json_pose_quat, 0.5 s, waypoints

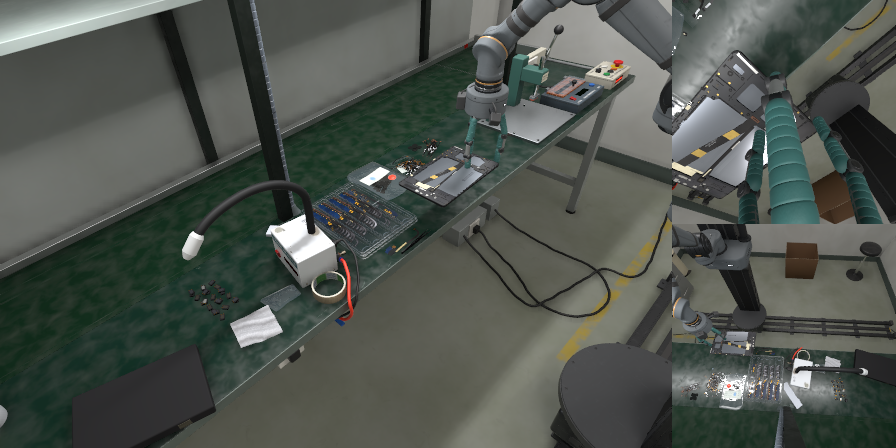R 611 74 153, 0 -1 -100, 0 -100 1, 82. Base. Camera 75 1006 820, 60 -46 -65, -66 -74 -9
{"arm": {"position": [0.611, 0.074, 0.153], "rotation": [0.004, 1.000, 0.000, -0.002], "gripper": 0.082}, "base": [0.000, 0.000, 0.000]}

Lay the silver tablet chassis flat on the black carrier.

{"arm": {"position": [0.611, 0.074, 0.155], "rotation": [0.000, 1.000, 0.001, 0.000], "gripper": 0.072}, "base": [0.000, 0.035, 0.000]}
